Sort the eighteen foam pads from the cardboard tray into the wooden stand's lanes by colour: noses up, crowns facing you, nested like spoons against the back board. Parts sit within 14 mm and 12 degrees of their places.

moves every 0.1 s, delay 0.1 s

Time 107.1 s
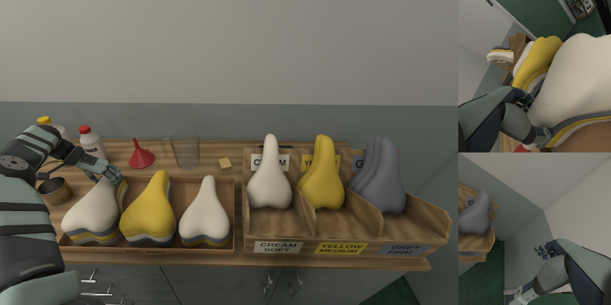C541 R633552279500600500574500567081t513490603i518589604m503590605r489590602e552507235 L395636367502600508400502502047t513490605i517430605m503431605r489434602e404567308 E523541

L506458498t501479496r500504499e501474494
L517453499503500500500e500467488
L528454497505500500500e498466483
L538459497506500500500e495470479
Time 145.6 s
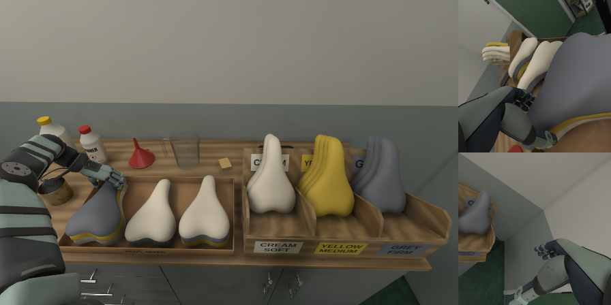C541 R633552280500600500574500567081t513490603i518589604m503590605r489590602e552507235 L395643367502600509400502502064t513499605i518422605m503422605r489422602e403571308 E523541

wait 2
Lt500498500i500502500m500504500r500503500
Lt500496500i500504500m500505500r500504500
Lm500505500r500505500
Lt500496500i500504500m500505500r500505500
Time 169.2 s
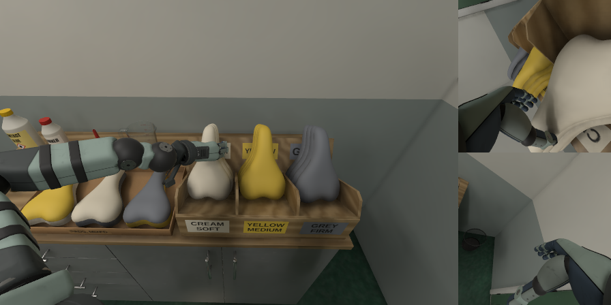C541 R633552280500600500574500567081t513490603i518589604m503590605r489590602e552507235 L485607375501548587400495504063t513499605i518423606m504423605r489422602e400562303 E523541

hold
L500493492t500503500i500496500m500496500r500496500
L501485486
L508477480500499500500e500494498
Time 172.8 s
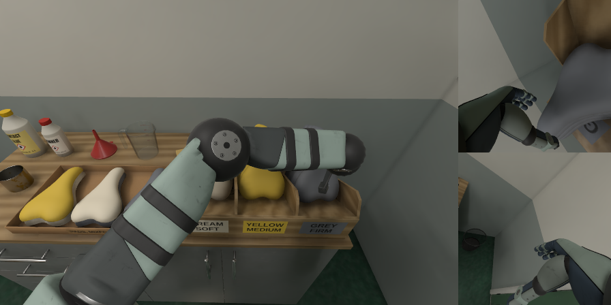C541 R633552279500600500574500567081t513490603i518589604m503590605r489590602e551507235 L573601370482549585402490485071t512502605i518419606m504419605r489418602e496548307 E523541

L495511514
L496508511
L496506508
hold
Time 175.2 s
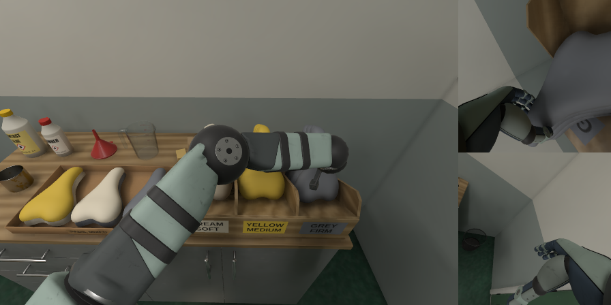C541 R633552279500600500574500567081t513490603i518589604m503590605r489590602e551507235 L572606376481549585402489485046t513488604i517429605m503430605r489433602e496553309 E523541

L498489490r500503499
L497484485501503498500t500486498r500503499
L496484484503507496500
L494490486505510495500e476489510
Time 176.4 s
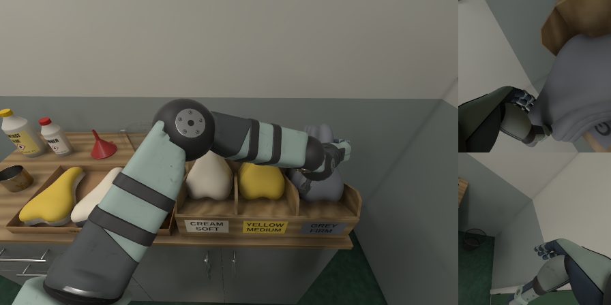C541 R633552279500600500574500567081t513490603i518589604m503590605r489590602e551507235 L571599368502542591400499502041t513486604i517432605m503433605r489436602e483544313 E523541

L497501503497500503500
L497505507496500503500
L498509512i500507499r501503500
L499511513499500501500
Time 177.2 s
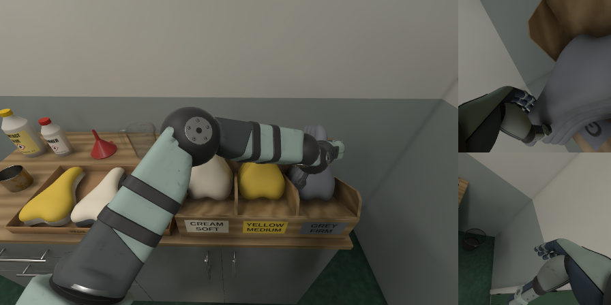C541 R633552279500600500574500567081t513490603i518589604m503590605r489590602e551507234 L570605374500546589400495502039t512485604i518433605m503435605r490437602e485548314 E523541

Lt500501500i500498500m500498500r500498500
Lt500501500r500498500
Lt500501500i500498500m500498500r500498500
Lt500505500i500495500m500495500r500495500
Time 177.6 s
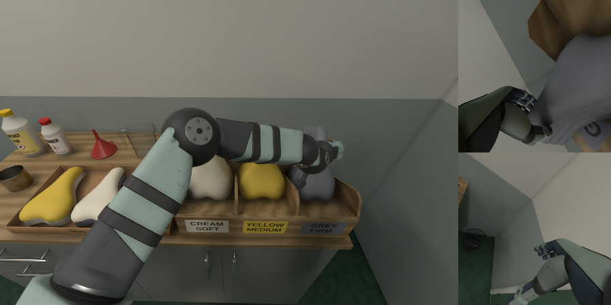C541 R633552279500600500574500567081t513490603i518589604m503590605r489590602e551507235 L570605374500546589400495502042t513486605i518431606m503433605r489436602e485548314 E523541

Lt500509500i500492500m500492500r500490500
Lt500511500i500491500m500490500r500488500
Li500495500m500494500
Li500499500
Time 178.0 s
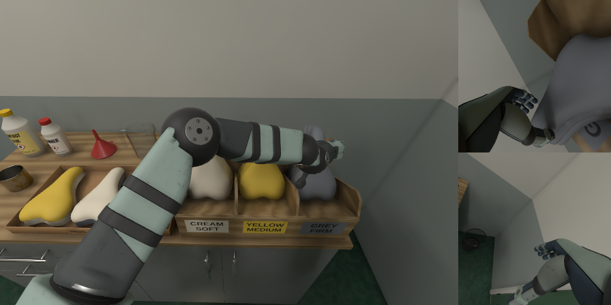C541 R633552279500600500574500567081t513490603i518589604m503590605r489590602e551507235 L570605374500546589400495502058t512494605i518423606m503425605r489426602e485548314 E523541

hold
hold
hold
L498493493t500504500i500497500m500496500r500496500
L497486486
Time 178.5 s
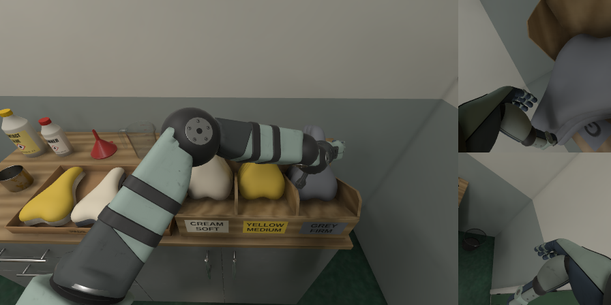C541 R633552279500600500574500567081t513490603i518589604m503590605r489590602e551507234 L570604373500546589400495502065t512499605i518422606m503422605r489421602e485548314 E523541

L491479479499500500500
L483477475496500500500e481480498
L467484479492499500500e466482504
L451494487488499500500
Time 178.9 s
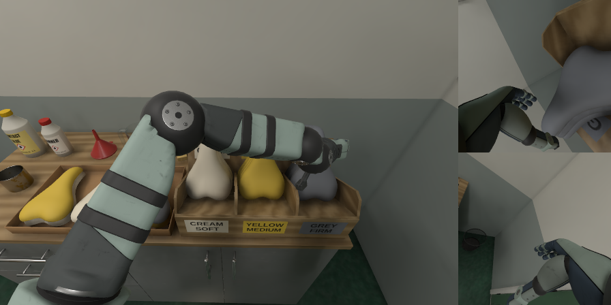C541 R633552279500600500574500567081t513490603i518589604m503590605r489590602e551507235 L563596365500551586400496502071t512503605i518419606m503419605r489418602e476539313 E523541

L443499492486499500500
L442500494486500499500
L443501495487500500500
L444501495488499500500
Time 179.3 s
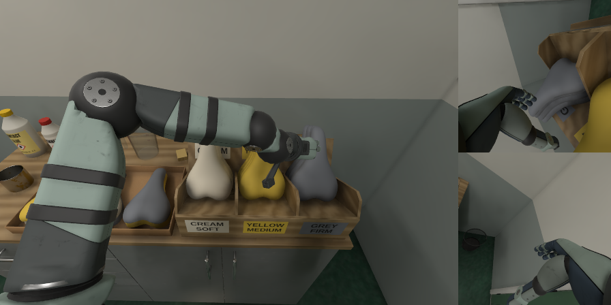C541 R633552279500600500574500568081t513490603i518589604m503590605r489590602e551507235 L543597361500565576400497502071t512503605i518419606m503419605r489418602e458536315 E523541

L444501496488499500500e444507497
L444501497488500500500e445511495
L444501499488500500500e447513492
L444502500488499500500e451514489
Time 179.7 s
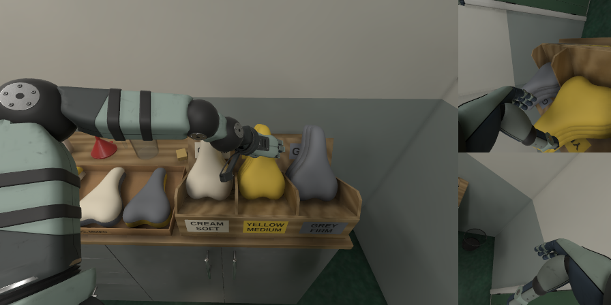C541 R633552279500600500574500567081t513490603i518589604m503590605r489590602e551507235 L519598360500577564400498502071t512503605i518419606m503419605r489418602e434537313 E523541

L444504500488499500500e455517487
L445504501488500500500e459519485
L445505502489500501500e464520485
L445506504489499501500
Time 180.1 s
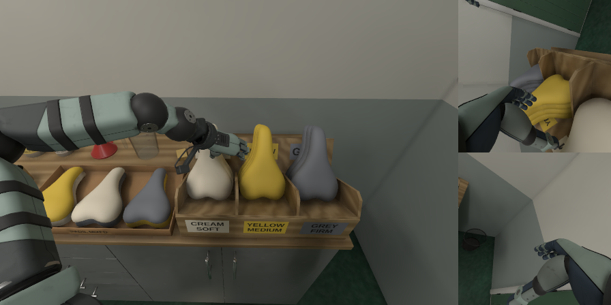C541 R633552279500600500574500567081t513490603i518589604m503590605r489590602e552507235 L496600360500587549400499502071t512503605i518419606m503419605r489418602e414545307 E523541

L446507505489499500500
L446509506489499500500
L446511507490499501500
L448513508490500501500
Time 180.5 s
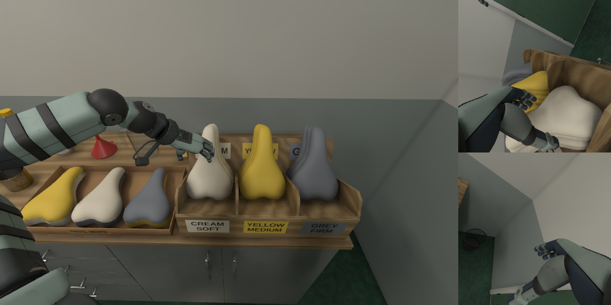C541 R633552280500600500574500567081t513490603i518589604m503590605r489590602e552507235 L470605362500594533400499501071t512503605i518419606m503419605r489418602e400555300 E523541

L449515510490500500500
L450518512490499500500
L453522514491499501500
L456526515492500501500
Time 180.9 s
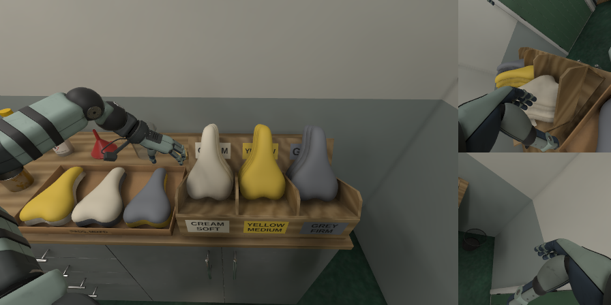C541 R633552280500600500574500567081t513490603i518589604m503590605r489590602e552507235 L448613367500598519400500501071t512503605i518419606m503419605r489418602e399557300 E523541

L461531518493500501500
L466536521494499500500
L475539523495500500500
L483540522497500501500
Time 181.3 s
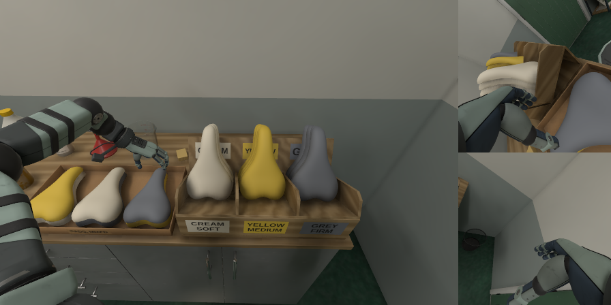C541 R633552280500600500574500567081t513490603i518589604m503590605r489590602e552507235 L433628376500600509400500501071t512503605i518419606m503419605r489418602e408559309 E523541

L491533518
L496523512500499500500
L499511505
hold
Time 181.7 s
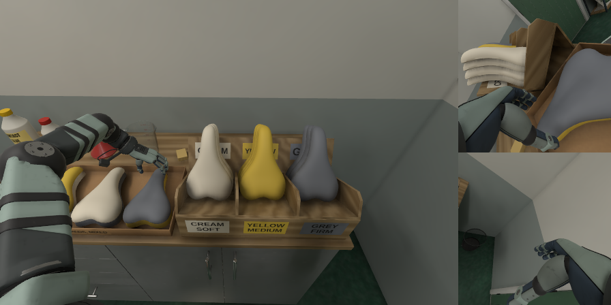C541 R633552279500600500574500567081t513490603i518589604m503590605r489590602e552507234 L430639381500600507400500501071t512503605i518419606m503419605r489418602e413566315 E523541

hold
hold
hold
hold
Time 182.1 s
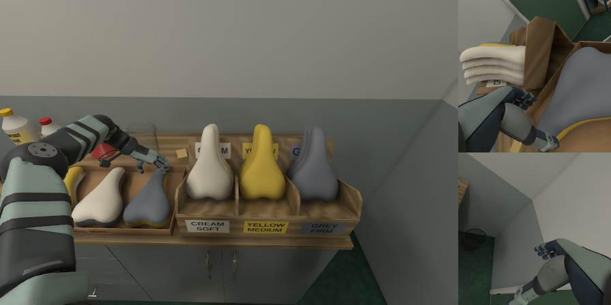C541 R633552279500600500574500567081t513490603i518589604m503590605r489590602e552507235 L430639382500600507400500501071t512503605i518419606m503419605r489418602e414567316 E523541

hold
L502498498
hold
hold
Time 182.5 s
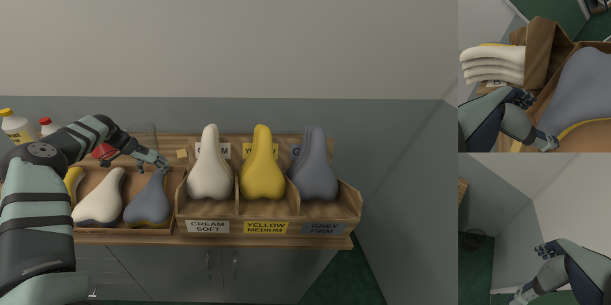C541 R633552279500600500574500567081t513490603i518589604m503590605r489590602e552507235 L431639382500600507400500501071t512503605i518419606m503419605r489418602e414566316 E523541

hold
hold
L501505498
L501512498501501499500
L500519498
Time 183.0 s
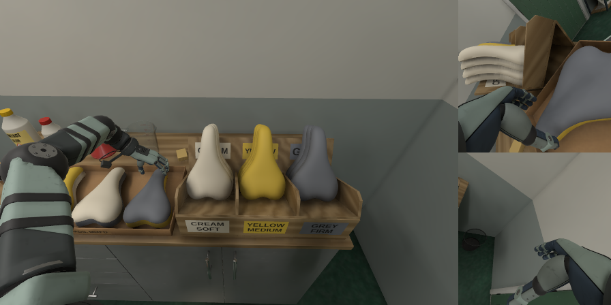C541 R633552279500600500574500567081t513490603i518589604m503590605r489590602e552507235 L431641382500600507400500501071t512503605i518419606m503419605r489418602e414567316 E523541

L500522498501501499500t500499500i500501500m500502500r500503500
L500518497501500499500i500499500m500501500r500504500
L500511498501500499500t500495501i500502500m500502500
L501505498t500499500i500500499
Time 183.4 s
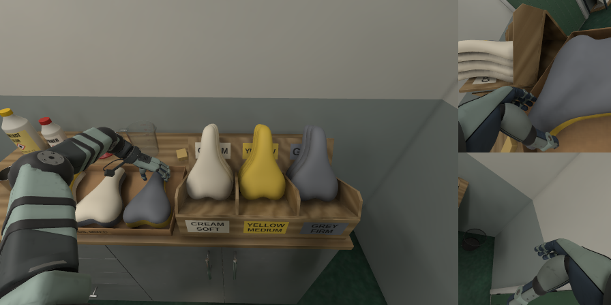C541 R633552279500600500574500567081t513490603i518589604m503590605r489590602e552507234 L431649381502600509400502502069t513501605i518419606m503420605r489422602e413573316 E523541

Li500501500
Lt500496500i500501500m500502500
Lt500501500i500502500
Lt500498500i500504500m500503500r500502500
Lt500497500i500505500m500505500r500505500
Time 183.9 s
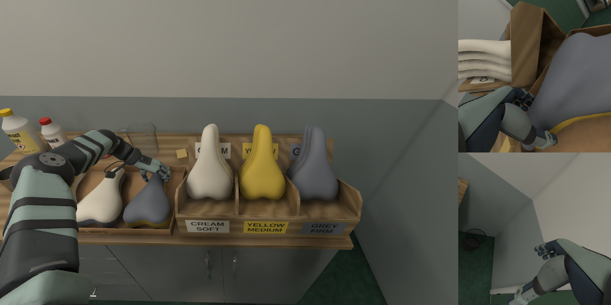C541 R633552279500600500574500567081t513490603i518589604m503590605r489590602e552507235 L431650381502600509400502502064t512499605i518423605m503422605r489422602e413573316 E523541

Lt500497500i500505500m500505500r500506500
Lt500497500i500505500m500505500r500506500
Lt500497500i500505500m500505500r500505500
Li500505500m500505500r500505500
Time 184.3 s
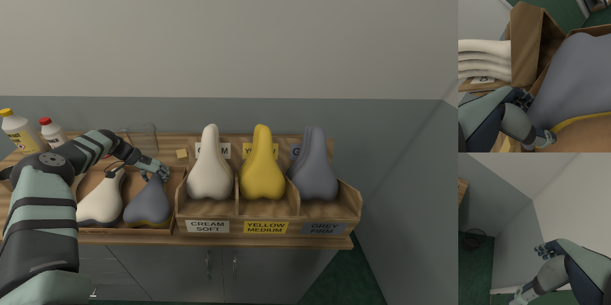C541 R633552279500600500574500567081t513490603i518589604m503590605r489590602e552507235 L431650381502600509400502502056t513496605i518428605m503428605r489429602e413573316 E523541

Lt500497500i500499500m500505500r500505500
Lt500497500i500498500m500505500r500505500
Lt500501500i500501500m501500500
Lt500493500i500506500m500502500
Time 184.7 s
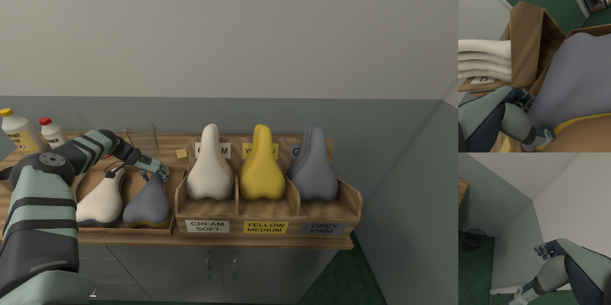C541 R633552279500600500574500567081t513490603i518589604m503590605r489590602e552507235 L431650381502600509400502502052t513494605i518428605m503432605r489434602e413573316 E523541

Lt501484499i500511499m500504499
Lt501478498i500512499m500506499r500502500
L500497498r500503500
L501491498t501478497i500513499m500508499
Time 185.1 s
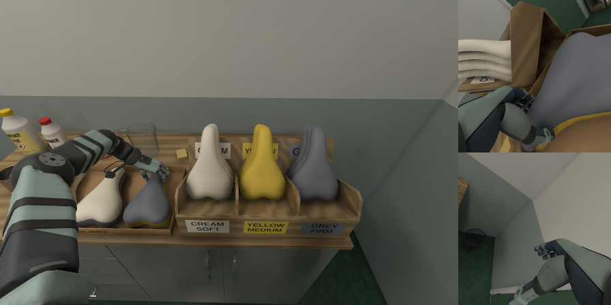C541 R633552279500600500574500567081t513490603i518589604m503590605r489590602e552507235 L431650381502600509400502502047t513492605i518431605m503433605r489435602e413573316 E523541

L501482498i500514498
L501469498t501479496m500508498r500503500e501486499
L501458498r500504500e503481499
L501449498
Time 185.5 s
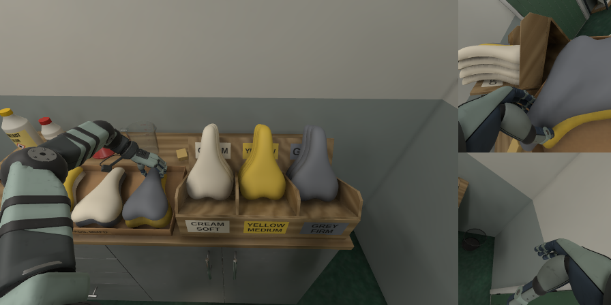C541 R633552279500600500574500567081t513490603i518589604m503590605r489590602e552507234 L431640381502600509400502502044t513490605i518433605m503435605r489436602e413569315 E523541

L501445498
L505443498501500500500
L510444497m500506499r501504499
L519448496503500501500
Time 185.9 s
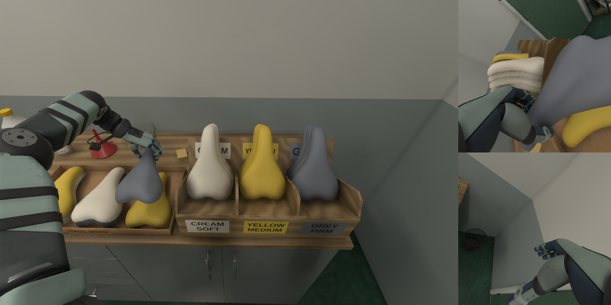C541 R633552279500600500574500567081t513490603i518589604m503590605r489590602e552507235 L432618381502599511400502502042t513489604i518434605m503436605r489438602e414557313 E523541

L529452495505500501500
L538458494506501500500
L544464493507500500500
L548470493508500500500t500478496i499514498m500509499e497495495
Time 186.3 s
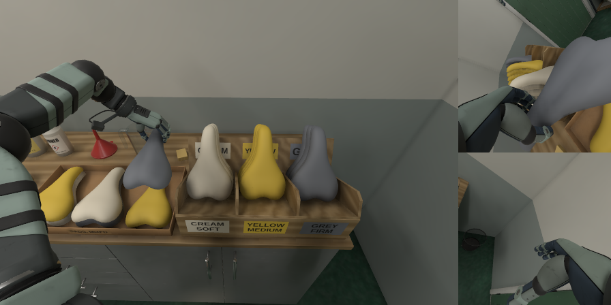C541 R633552279500600500574500567081t513490603i518589604m503590605r489590602e552507235 L448597380501598519400501502039t513488604i518436605m503437605r490439602e413545307 E523541

L551475493508500500500
L552480493509500500500
L554481493510501499500
L555483492510501499500
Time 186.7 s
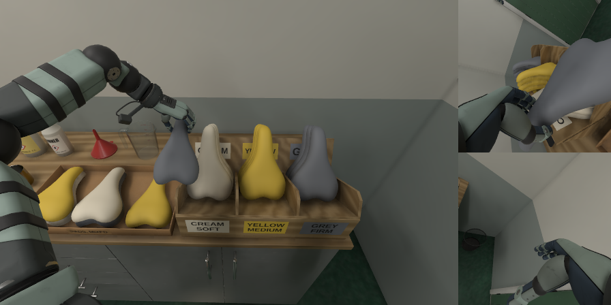C541 R633552280500600500574500567081t513490603i518589604m503590605r489590602e552507235 L467589379501595531400500502036t513487604i517437605m503439605r490440601e413544306 E523541

L555486492509500499500
L555489492510500500500
L556491493510500500500r500502500
L556492493510501499500
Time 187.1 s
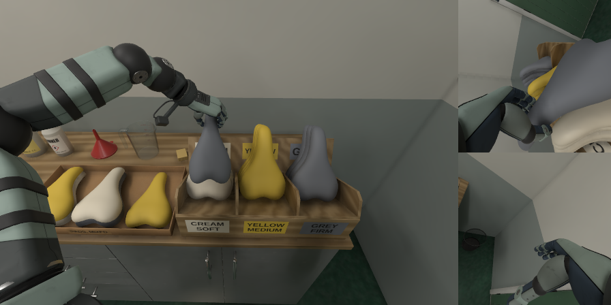C541 R633552279500600500574500567081t513490603i518589604m503590605r489590602e552507235 L493583377501589545400500503034t513485604i517438605m503440605r490440601e420540309 E523541

L556492493511501499500e528494510
L555494493511500500500m501506498r500503500e532494510
L555495493511500500500
L556495493511501500500
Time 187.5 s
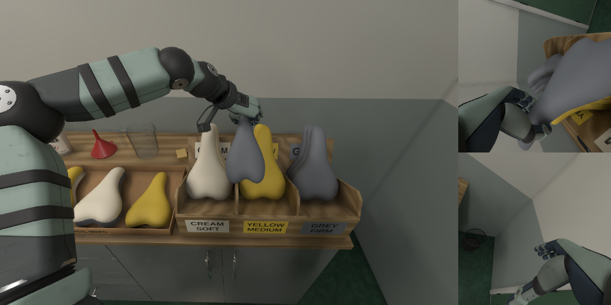C541 R633552279500600500574500567081t513490603i518589604m503590605r489590602e552507235 L514580375501582557400499503032t513484604i517439605m503440605r490441602e429537311 E523541

L556496493511501500500
L556497494511500499500t500479495i500514497m500509498r500503499
L555497494512500499500e548499503
L555498494512500500500e549502501
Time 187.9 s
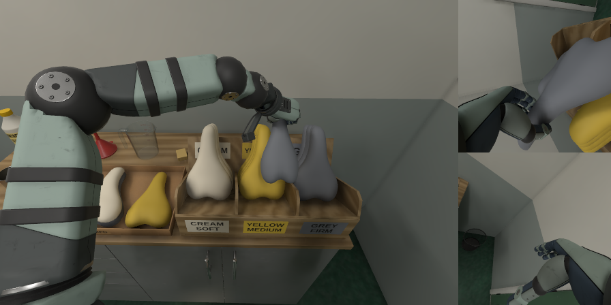C541 R633552279500600500574500567081t513490603i518589604m503590605r489590602e551507235 L538579374502572570400499503030t513484604i517440605m503441605r490442602e447533313 E523541

L554498494512500500500
L554498495512500500500
L551499495512501500500
L540499496511501500500
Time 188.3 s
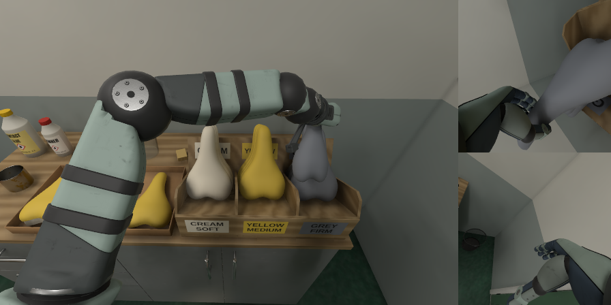C541 R633552279500600500574500567081t513490603i518589604m503590605r489590602e551507235 L562578372502558581400498503029t512483604i518442605m503443605r490443601e469534312 E523541

L527498497508500499500
L512498499504500499500
L501499499
L497499500
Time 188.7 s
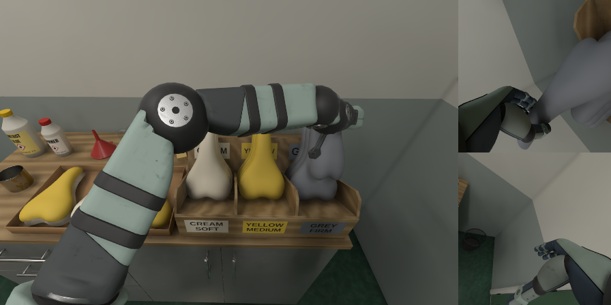C541 R633552279500600500574500567081t513490603i518589604m503590605r489590602e551507235 L572578372502550586400498504027t512482604i518442605m503443605r490443601e481537309 E523541

hold
L499501498
L499507495
L497514492
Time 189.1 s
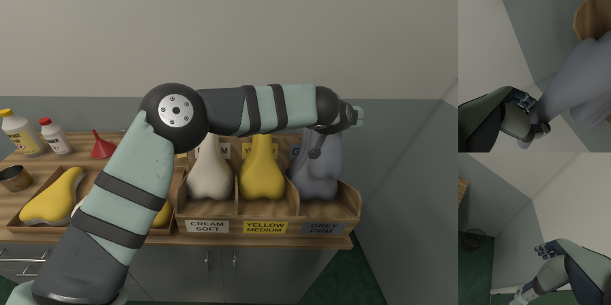C541 R633552279500600500574500567081t513490603i518589604m503590605r489590602e551507235 L572578372502550586400498504027t512482604i518442605m503443605r490443601e482537309 E523541

L496525488500499500500e500509506
L495534485500498500500e502512507
L495539486500498501500e504514507
L496538490
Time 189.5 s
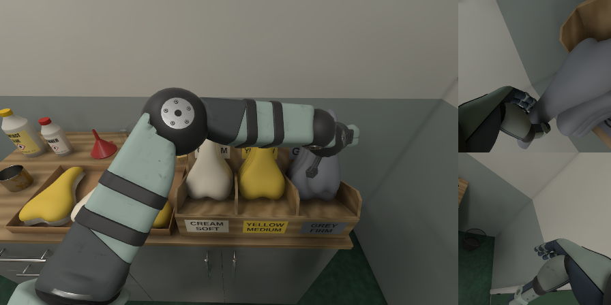C541 R633552279500600500574500567081t513490603i518589604m503590605r489590602e551507235 L571590367501550586400498502026t512481604i518443605m503443605r490444601e482539310 E523541

L498529499
L498518507
L498511509
L498507508t501486497i500508498m500504499
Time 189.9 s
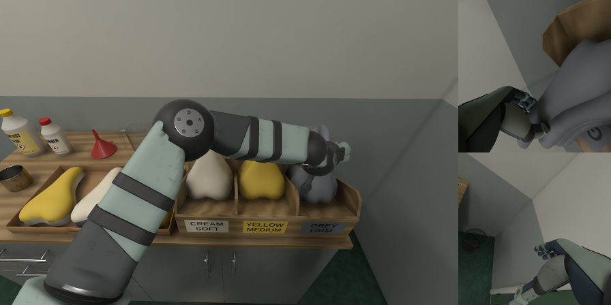C541 R633552279500600500574500567081t513490603i518589604m503590605r489590602e551507235 L570602368500550586400497501026t512481604i518443605m503443605r490444601e483545313 E523541

Lt500495499i500503499m500501499
Lt500501500i500499500m500499500r500499500
hold
Lt500501500i500499500m500499500r500498500
